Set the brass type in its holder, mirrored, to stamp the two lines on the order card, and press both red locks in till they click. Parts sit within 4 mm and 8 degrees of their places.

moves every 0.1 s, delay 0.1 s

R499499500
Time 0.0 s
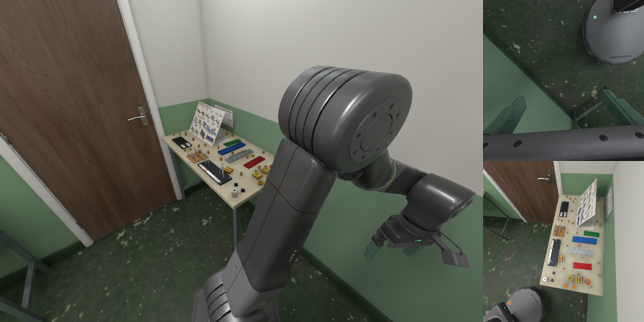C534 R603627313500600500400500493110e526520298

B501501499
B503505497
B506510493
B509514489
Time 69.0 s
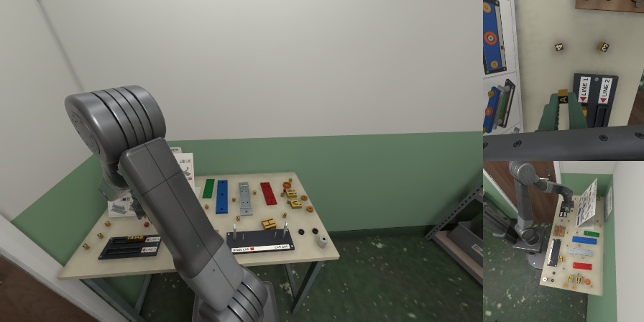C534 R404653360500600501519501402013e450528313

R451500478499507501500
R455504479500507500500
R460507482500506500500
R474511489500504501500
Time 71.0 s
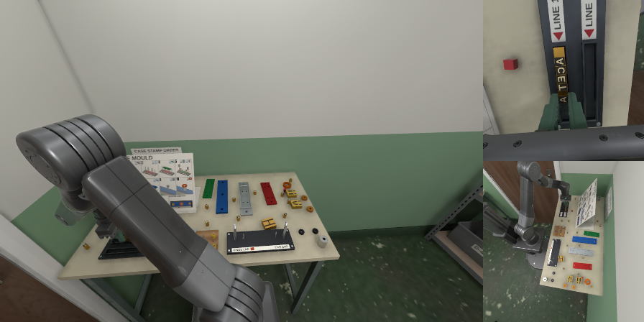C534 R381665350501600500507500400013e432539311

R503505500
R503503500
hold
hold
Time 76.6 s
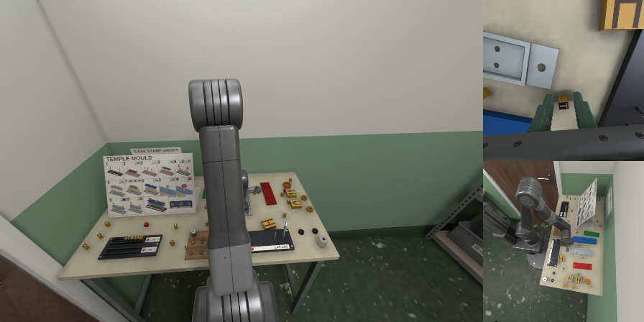C534 R496669377500600500538500407029e487527336

R500500499501500500472
hold
hold
hold
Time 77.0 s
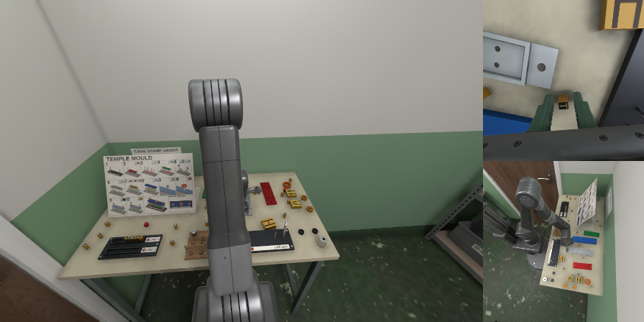C534 R496669377500600501538500407025e486527336

hold
hold
R500494499500501501500
R500486499500502501500
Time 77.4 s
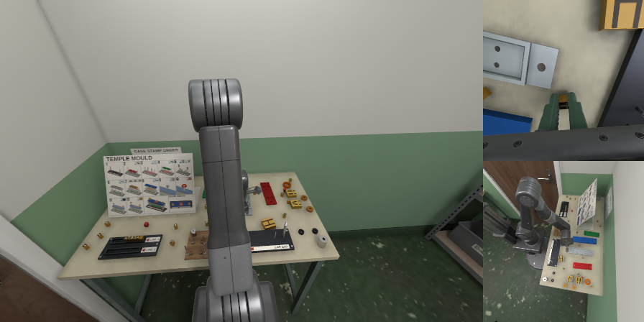C534 R496668377500600500537501407013e487527335

R496477499500509500500
R490470497500520499500
R478471494500530500500
R463477491500537500500
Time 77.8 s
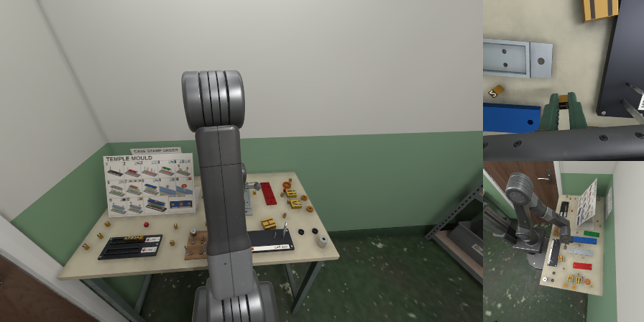C534 R491657376500600501510501401013e486522324

R452486489500540500500
R447494487500542500500
R446499487500543501500
R446500487500543501500
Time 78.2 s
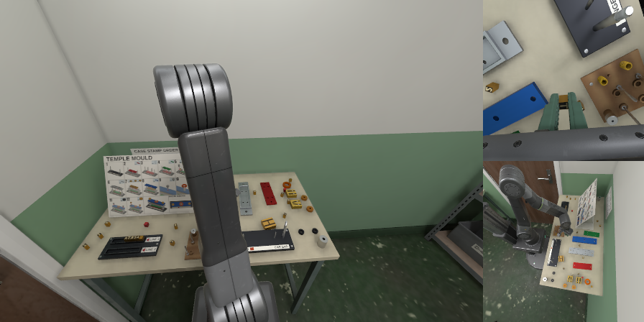C534 R470653371501600501451501413013e479520316

R446500487500543501500
R446500486500543501500
R446500486500543501500
R446500487500543501500
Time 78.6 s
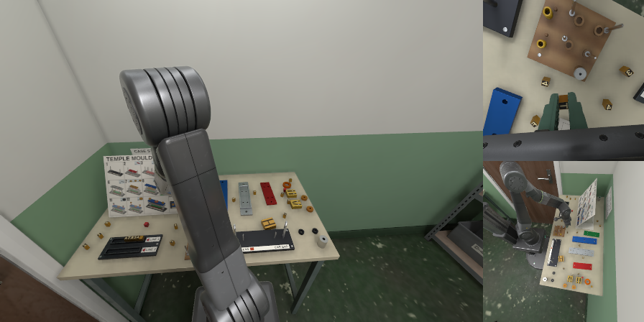C534 R446653366502600501408502460013e469521314

R446501487500543501500
R446501487500543501500
R446500488500543501500
R446500488500543501500
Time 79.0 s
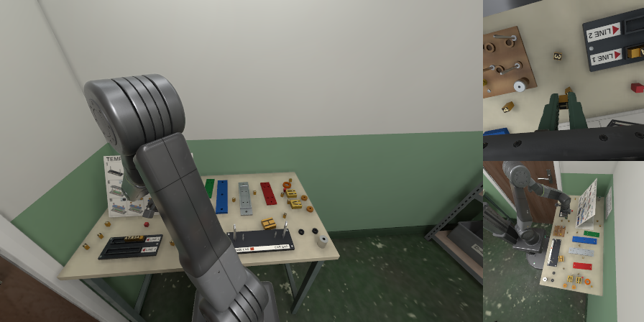C534 R423653360502600500403502523013e459524312

R446500487500543501500
R446500487500543501500
R446500487500543501500
R447500487500543501500
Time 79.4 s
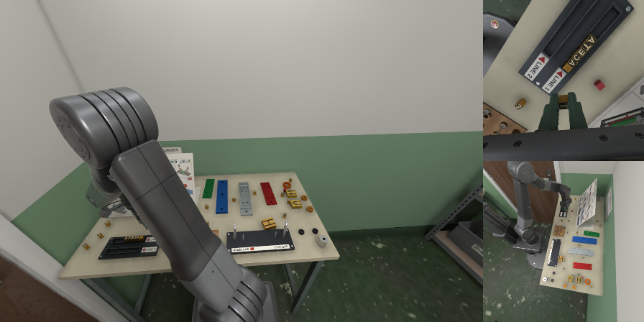C534 R399653355502600500436501577013e447529311

R450502488500541501500
R456505489500537501500
R467509492500529501500
R481512495500518501500
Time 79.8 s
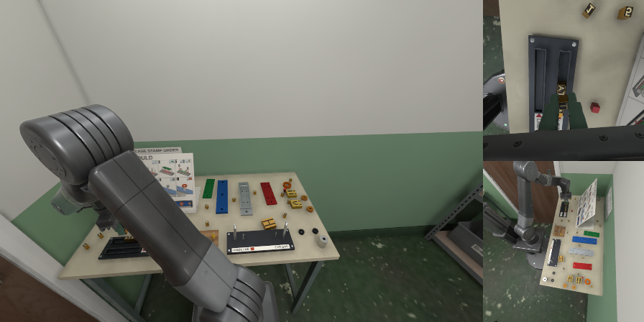C534 R380656350501600499484501599013e436536310

R492510498500509501500
R499505500500504500500
hold
R501499500
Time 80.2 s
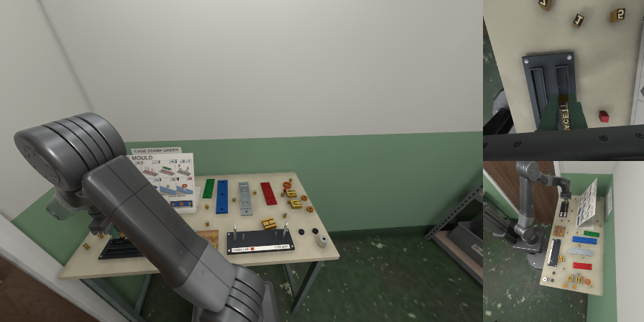C534 R378659350501600499493501600013e433538310

hold
hold
hold
R502499500
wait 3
R501505499
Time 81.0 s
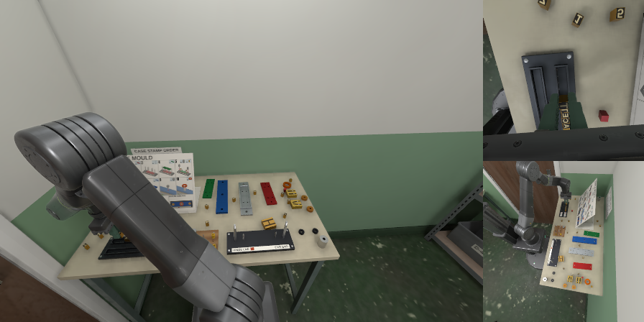C534 R378659350501600499493501600013e433537310

R502510499501500501500
R501511499
R501508499
R501507500
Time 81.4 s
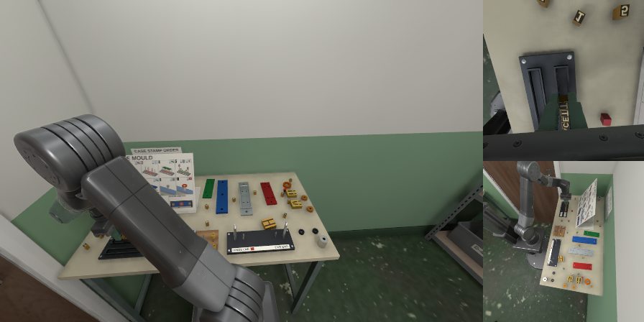C534 R378662350500600500493500600013e432539311

R502506500
R502506500
R502505500
R502503500
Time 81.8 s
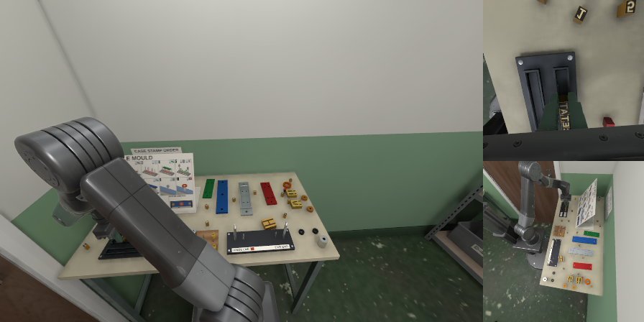C534 R378665350500600500493500600013e430540311

hold
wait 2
R501499499500500500510
hold
hold
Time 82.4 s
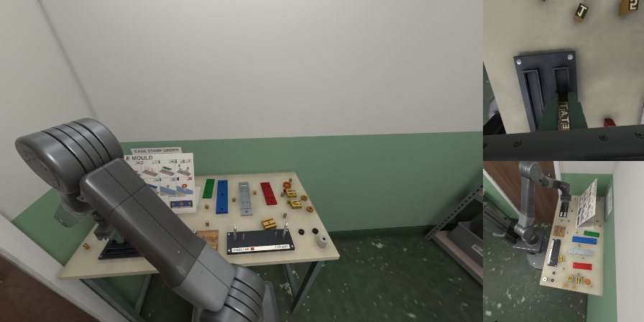C534 R379666350500600500493500600013e430540311

hold
hold
hold
R501493501
R503483501500499500500
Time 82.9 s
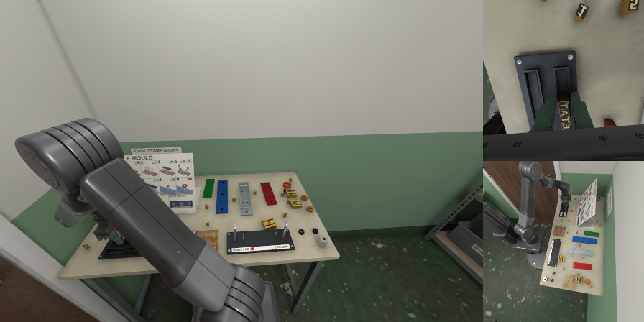C534 R379666350500600500493500600023e431540311

R513477506499495501500
R529478514498490501500
R542484522498488501500
R548492525498487500500
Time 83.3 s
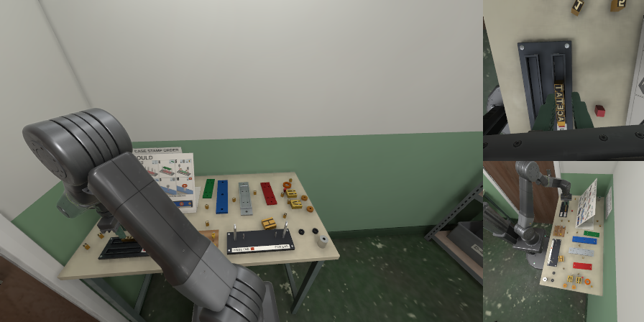C534 R387657354499600498483502599023e441533313

R549497525497486500500
R550499525497486501500
R550500525498486501500
R550500525498486501500
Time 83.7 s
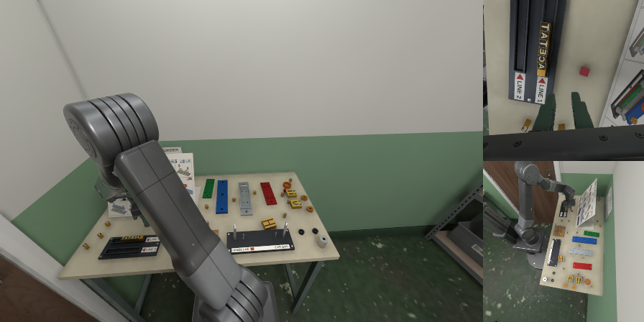C534 R408656365498600494463505593023e451530320

R550499525497486501500
R550499526498486501500
R549499525498486501500
R549499525498486501500
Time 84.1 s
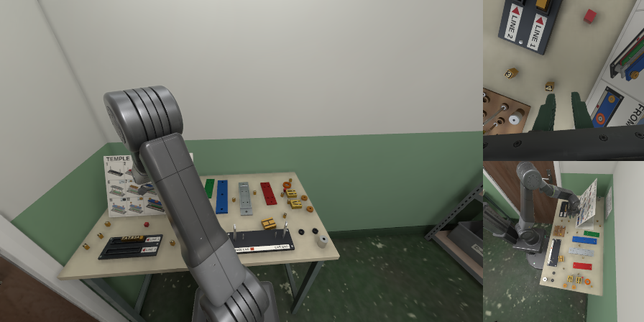C534 R429656376498599490444507583023e460529327

R550499525498487501500
R550500525498487501500
R550500525498486502500
R550499525497486502500
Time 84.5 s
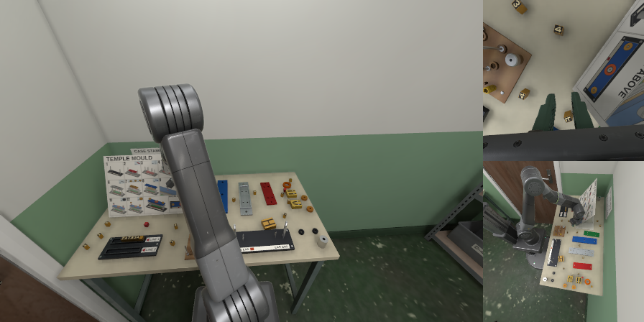C534 R451656387498599486429509570023e469530335

R550499525498486502500
R549499525498486502500
R549499524498486502500
R549500525498487503500
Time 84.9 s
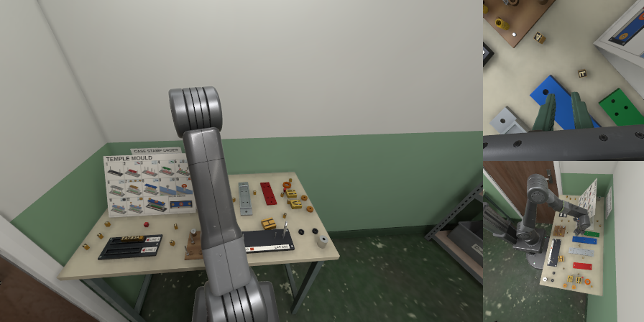C534 R472656398497598481416508553023e478534344

R549500525498487503500
R549500525498486503500
R549499525498486503500
R549499525498487503500
